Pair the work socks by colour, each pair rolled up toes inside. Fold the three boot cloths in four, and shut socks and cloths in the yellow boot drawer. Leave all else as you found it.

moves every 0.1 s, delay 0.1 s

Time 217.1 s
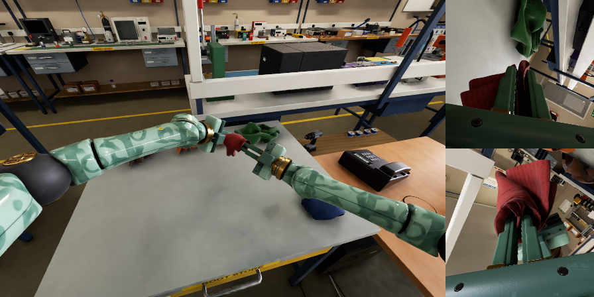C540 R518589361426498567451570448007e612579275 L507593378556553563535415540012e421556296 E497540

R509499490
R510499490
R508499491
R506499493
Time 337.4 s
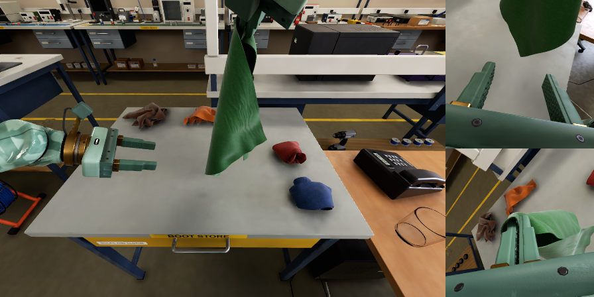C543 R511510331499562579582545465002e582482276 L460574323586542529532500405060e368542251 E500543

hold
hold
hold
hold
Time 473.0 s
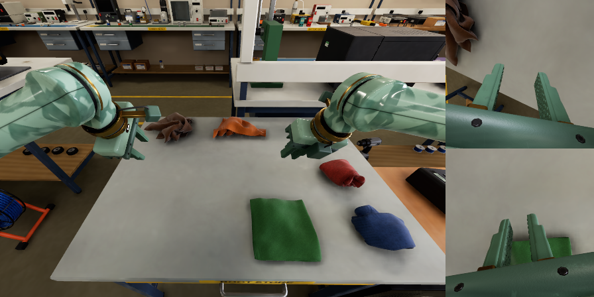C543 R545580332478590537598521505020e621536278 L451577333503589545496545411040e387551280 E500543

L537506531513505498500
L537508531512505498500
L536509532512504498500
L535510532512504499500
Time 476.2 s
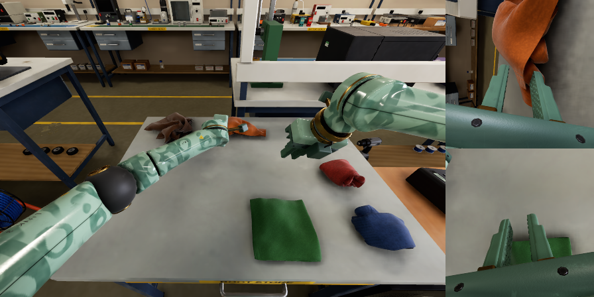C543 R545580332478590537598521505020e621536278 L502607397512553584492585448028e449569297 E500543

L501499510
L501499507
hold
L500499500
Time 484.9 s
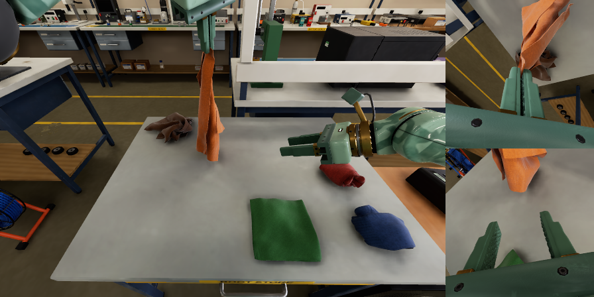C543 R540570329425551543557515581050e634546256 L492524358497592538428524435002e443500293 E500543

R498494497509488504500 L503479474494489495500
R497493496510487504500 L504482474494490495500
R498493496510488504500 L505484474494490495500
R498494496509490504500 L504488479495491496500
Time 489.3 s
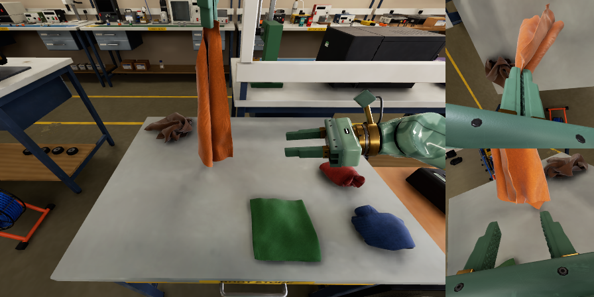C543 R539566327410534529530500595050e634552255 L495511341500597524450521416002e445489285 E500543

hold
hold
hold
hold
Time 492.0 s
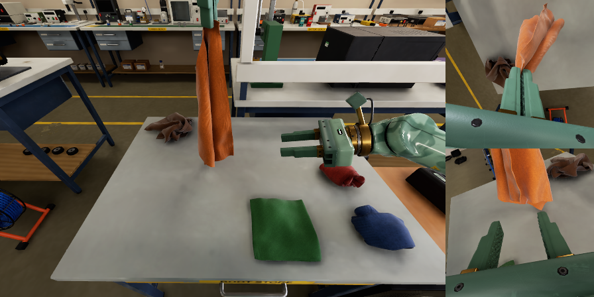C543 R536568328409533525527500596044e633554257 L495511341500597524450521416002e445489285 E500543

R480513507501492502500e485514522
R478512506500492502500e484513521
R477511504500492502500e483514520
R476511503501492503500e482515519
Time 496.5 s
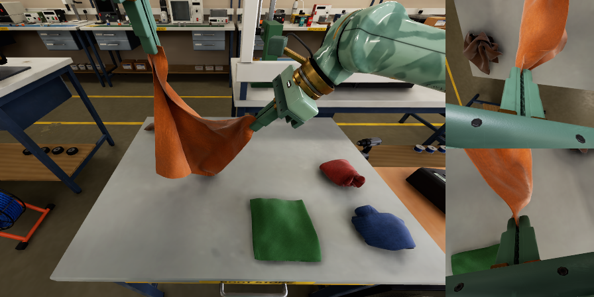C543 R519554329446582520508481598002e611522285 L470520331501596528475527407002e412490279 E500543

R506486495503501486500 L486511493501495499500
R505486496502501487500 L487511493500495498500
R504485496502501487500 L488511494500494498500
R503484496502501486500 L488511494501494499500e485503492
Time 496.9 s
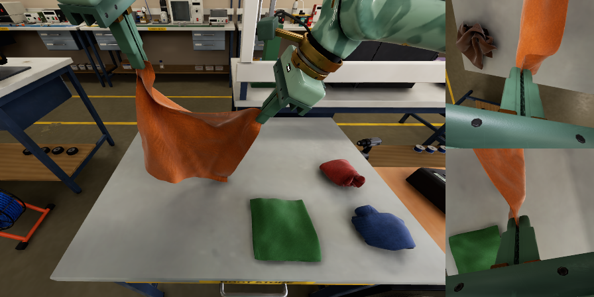C543 R521549328462589524506477597002e607514285 L465524329501596529483528406002e406492277 E500543

R503484496502502486500 L488511494501494499500e486503492
R503484495503502486500 L489512494501494498500e487505494
R502484495503501487500 L490513494500494498500
R502484495502501487500 L490513494500494498500
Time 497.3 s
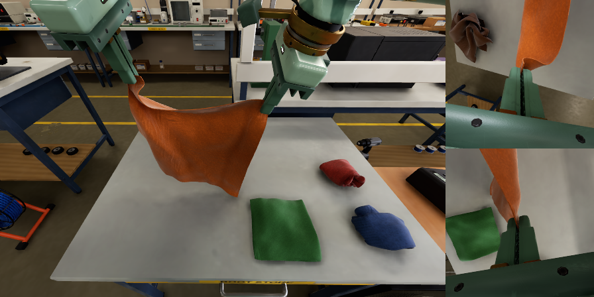C543 R522542326481594528503472596002e600503284 L460530326500595530492530405002e400494274 E500543

R502485495502502487500 L491513494500494498500
R501488496502501489500 L493511495501495499500
R501491498501501493500 L496507497
R501495499 L499503498500499500500
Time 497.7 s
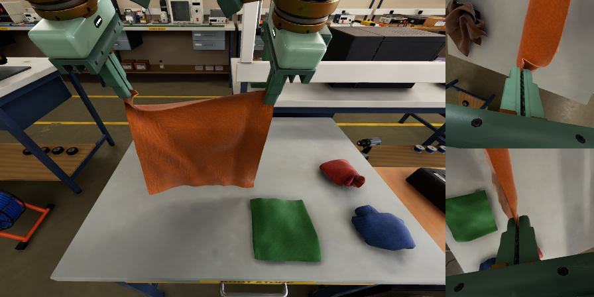C543 R523536325498595531500469595002e592493283 L456535324500595531500531405002e395497272 E500543

R500498499501500499500 L500501499
R500500499
hold
hold
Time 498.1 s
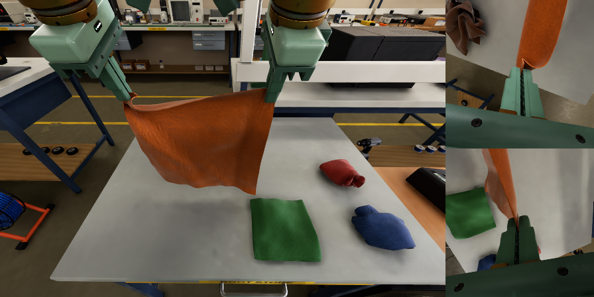C543 R523536324500595531499469595002e590492282 L456536324500595531500531405002e394497272 E500543

hold
hold
hold
hold
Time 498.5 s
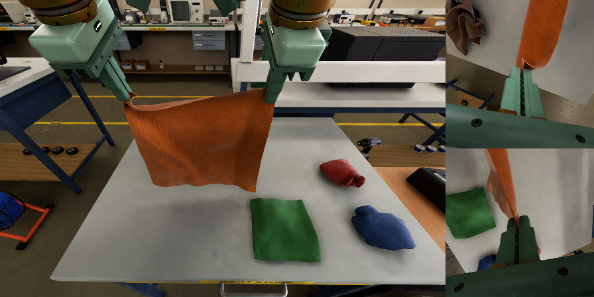C543 R523536324500595531499469595002e590492282 L456536324500595531500531405002e394497272 E500543

hold
hold
hold
hold
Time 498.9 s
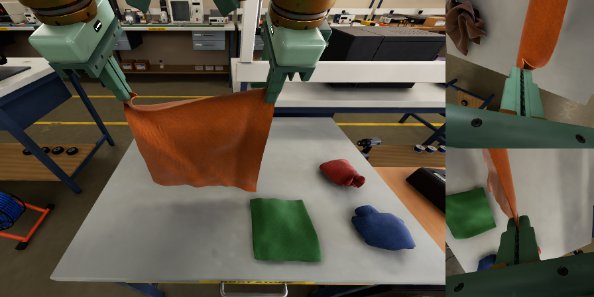C543 R523536324500595531499469595002e590492282 L456536324500595531500531405002e394497272 E500543

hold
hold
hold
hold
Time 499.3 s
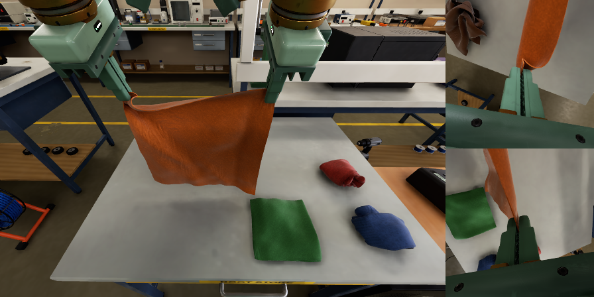C543 R523536324500595531499469595002e590492282 L456536324500595531500531405002e394497272 E500543

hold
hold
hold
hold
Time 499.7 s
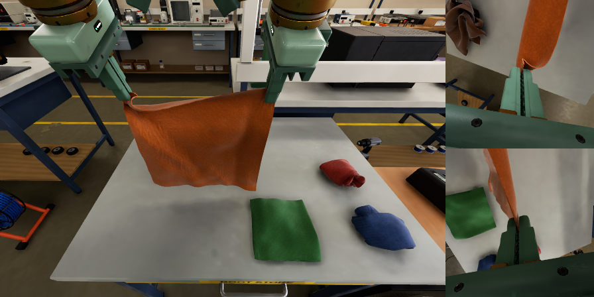C543 R523536324500595531499469595002e590492282 L456536324500595531500531405002e394497272 E500543

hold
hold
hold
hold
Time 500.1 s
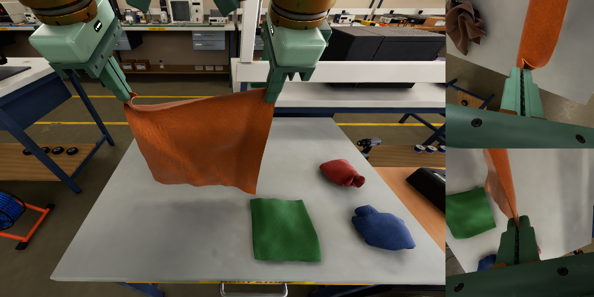C543 R523536324500595531499469595002e590492282 L456536324500595531500531405002e394497272 E500543

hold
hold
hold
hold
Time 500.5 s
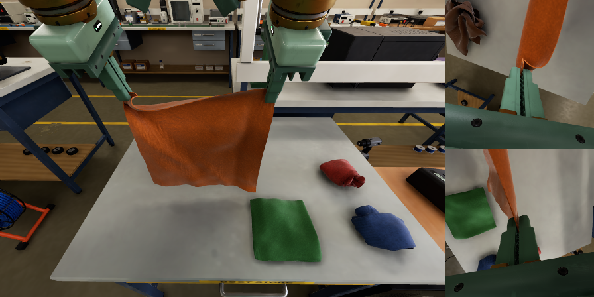C543 R523536324500595531499469595002e590492282 L456536324500595531500531405002e394497272 E500543

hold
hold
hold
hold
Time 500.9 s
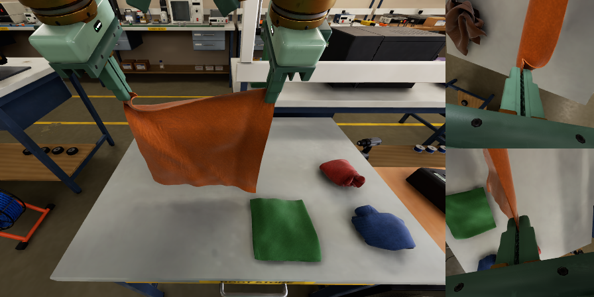C543 R523536324500595531499469595002e590492282 L456536324500595531500531405002e394497272 E500543

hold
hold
R500498500 L499498500
L497497500
R500497500 L496497500
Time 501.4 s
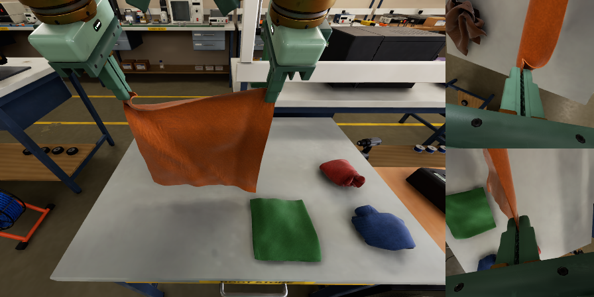C543 R523535325500595531499469595002e590491282 L456535324500595531500531405002e394497272 E500543

R500496500 L495496500
R500496500 L495496500
R500496500500500500500 L495496500
R500496500 L496496500
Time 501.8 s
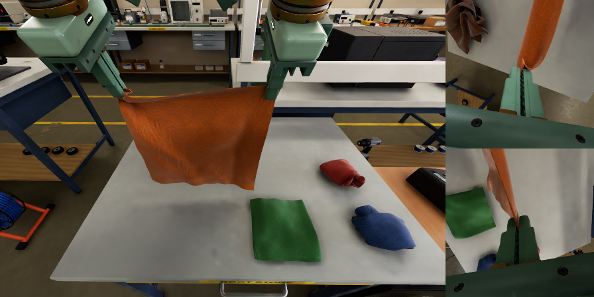C543 R523534325500595531500469595002e590491282 L454534324500595531500531405002e393497271 E500543

R501496500 L496496500
R501497499 L495497500
R500496500 L495497500
R500496500 L495496500
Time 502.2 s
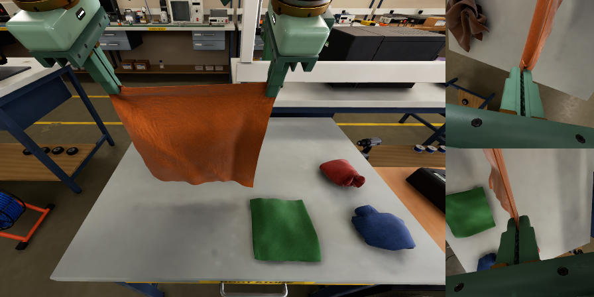C543 R523533325500595531500469595002e590491281 L452533325500595531500531405002e392498270 E500543

R501496500500500500500 L495496500
R501496500 L495496500
R501496500 L494496500
R500501499 L501501499
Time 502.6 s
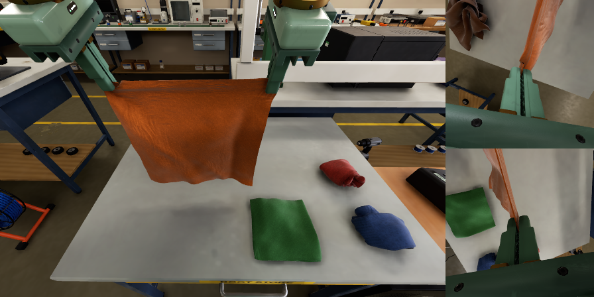C543 R523531325499595531500469595002e589490281 L450531325501595531500531405002e391498269 E500543

R501502499
hold
hold
hold
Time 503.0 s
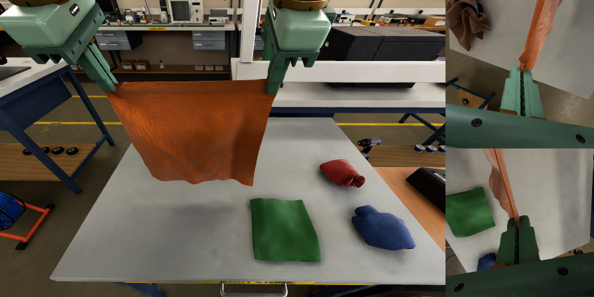C543 R523532325499595531500469595002e589490281 L451532325500595531500531405002e392498269 E500543

hold
hold
hold
hold
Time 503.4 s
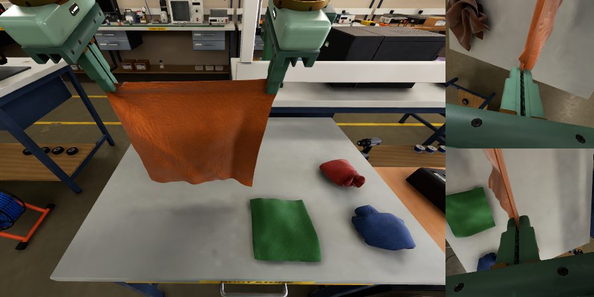C543 R523532325499595531500469595002e590490281 L451532325500595531500531405002e392498269 E500543

hold
hold
hold
hold
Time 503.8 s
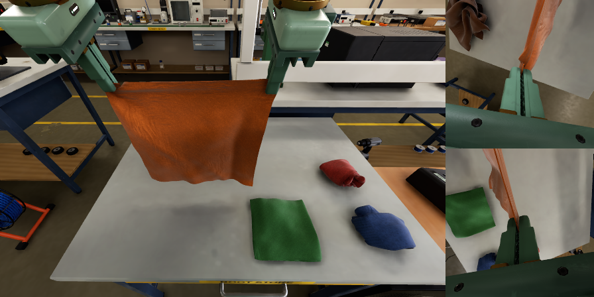C543 R523532325499595531500469595002e590490281 L451532325500595531500531405002e392498269 E500543

hold
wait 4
L500500500501500497500
R500501500 L500501500501502493500
R500502500 L499504500500503489500
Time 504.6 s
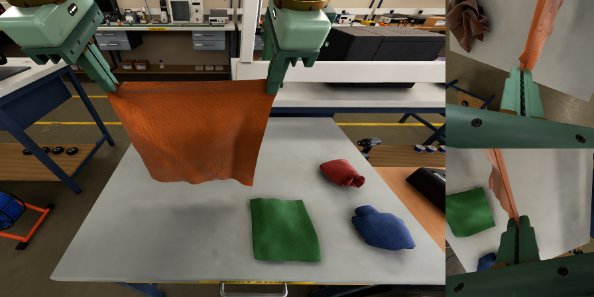C543 R523532325499595531500469595002e589490281 L451532325505595531501531405002e390500269 E500543

R500504500 L500507501500504486500
R500506501 L501509501500505485500
R500508501 L501510501500505485500
R500509502 L500512502500505485500
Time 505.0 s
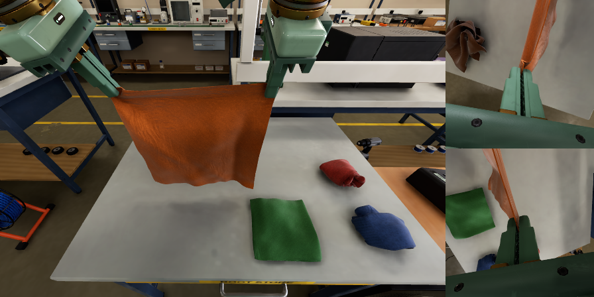C543 R523535326500595531500469595002e590492282 L451536325527591530501531405002e382510267 E500543

R500510503 L500514503501505485500
R500513505 L500517506501505486500
R500517507 L500520508500504487500
R500518510 L500520510500503489500
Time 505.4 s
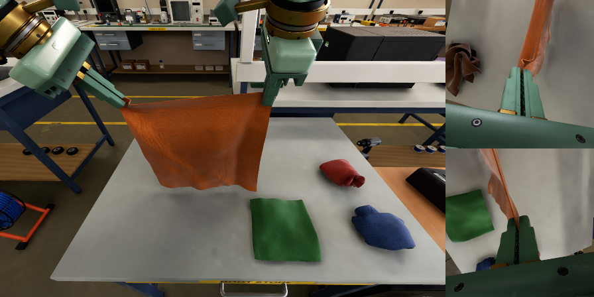C543 R523540328500595531500469595002e590494284 L451542328546584528501532405002e377519265 E500543

R500518512 L500519512500503492500
R500518514501500500500 L500518514501502495500
R501517515 L500518516501501497500
R501516517501500500500 L500517517501500498500
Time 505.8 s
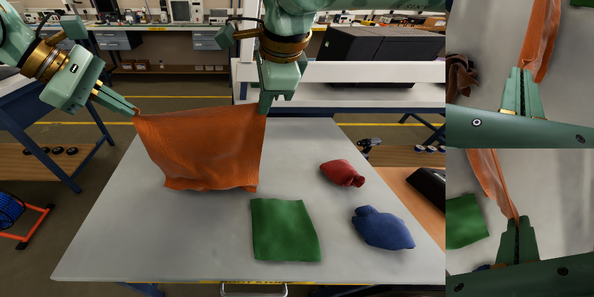C543 R523548333500595531500469595002e589499288 L451551333556579527501532405002e375526265 E500543

R500516518 L500516518
R500516517501500500500 L500515518501500499500
R500516517 L500515517501500498500
R500516517502500500500 L500515517e505505508
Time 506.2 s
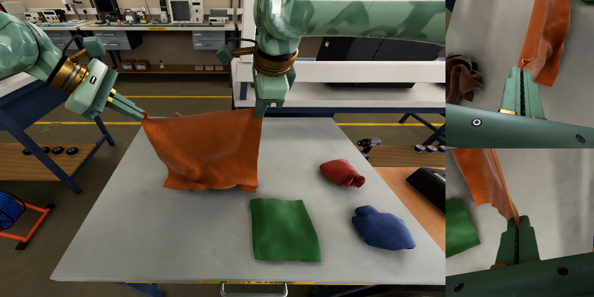C543 R523556342500595531500469595002e587506293 L451559342558577527501533405002e378531270 E500543

R500516517 L500516517501500500500e506505509
R500516517502500500500 L500516517502500500500e506506509
R500517517 L500516517e507507510
R500516517502500500500 L500517517e507507509
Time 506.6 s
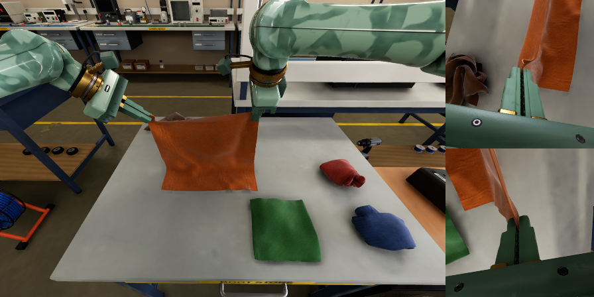C543 R523564350501594533500467594002e585512296 L451566350559576528501534406002e380533274 E500543

R500516517 L500516517502500500500
R501517517502500501500 L500517517
R500517517 L500516517
R500517517502499500500 L500516518501499500500
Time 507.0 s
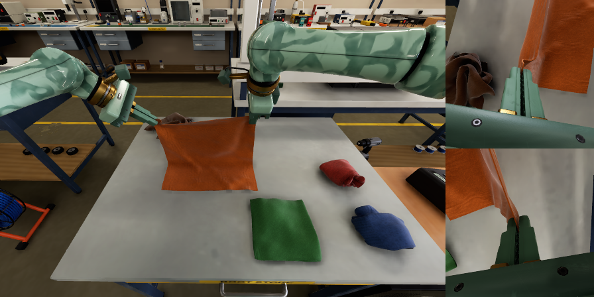C543 R523572358500594535500465594002e583519299 L451574358559576529500535406002e384537279 E500543

R500516517 L500517517502499500500
R500516517502500500500 L499517517
R500516516 L499516516502500500500
R500513512 L500512513
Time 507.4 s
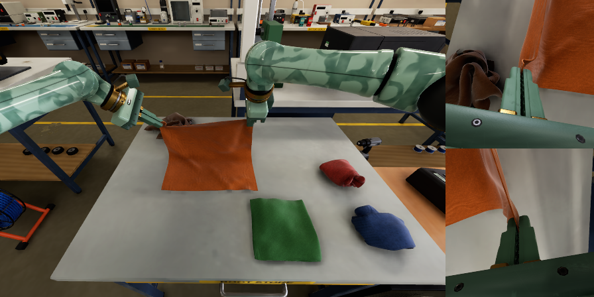C543 R522578365500593536499464593002e581523301 L451581365559575530501537407002e387540282 E500543

R500508508501500500500 L500508509
R500503503 L500503504
R500500501501500500500
L500499499
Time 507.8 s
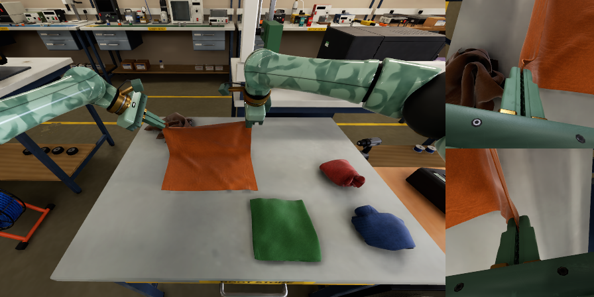C543 R523582368500593537499463593002e579527302 L451584368559575531501538407002e390543284 E500543

hold
hold
hold
R501500494501500500500 L500500495501500500500
R501502488502500500500 L501502490502500501500
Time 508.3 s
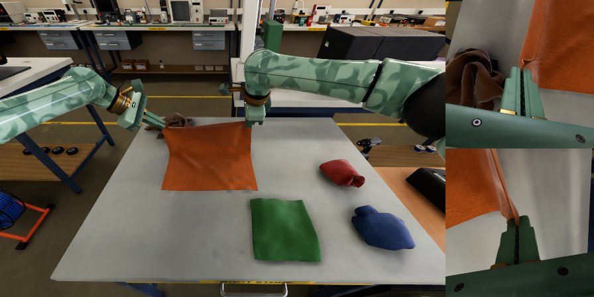C543 R523582367500593538499462593002e579527302 L451584367559575531501538408002e390543284 E500543

R501505481504500500500 L502504484504500501500
R502507478504500500500 L503506480504500500500e484499485
R502508478504500500500 L503507479504500500500
R502509478504500500500 L503508480504500501500
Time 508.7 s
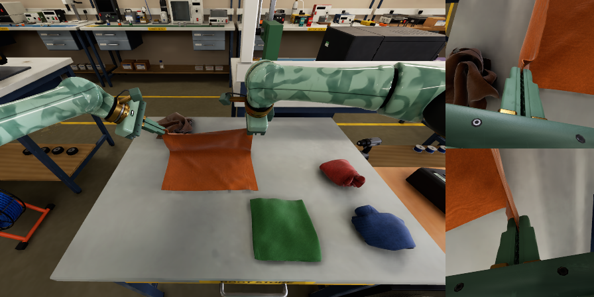C543 R523584359500590544500456590002e586526300 L452587360558573536501544410002e383543278 E500543

R502510479504500500500e510498496 L503509480504500501500
R502512479505500500500 L502511481504500501500
R501513480505500500500 L502513482504500501500
R502515482505500500500 L502514482503499501500
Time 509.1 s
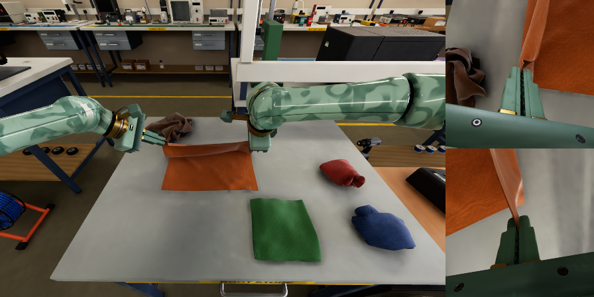C543 R524590350500586550500450586002e591527298 L453592352556572541500549413002e379544272 E500543

R503517483505500500500 L502514484503499501500
R502517484505500500500 L502515485503500501500
R502517484505500500500 L502516485504500501500
R502518484505500500500 L501516485504499501500
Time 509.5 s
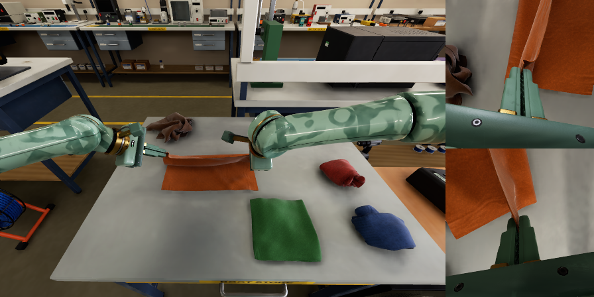C543 R525596344500583556500444583002e592529298 L454598346555571544500552415002e377546269 E500543

R502518485505500500500 L502515485503499501500
R502518486505500500500 L502515486503499502500
R502518485506500499500 L501515487504499502500
R501517486506500500500 L501515487504499501500
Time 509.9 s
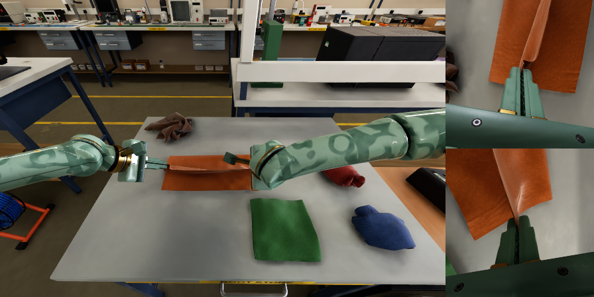C543 R526605337500578563500437578002e593537298 L455605339552570549500558418002e374550264 E500543

R500513489505500500500 L501512490503499501500
R501509492503500500500 L501507493502499501500
R501505496 L501503496
hold
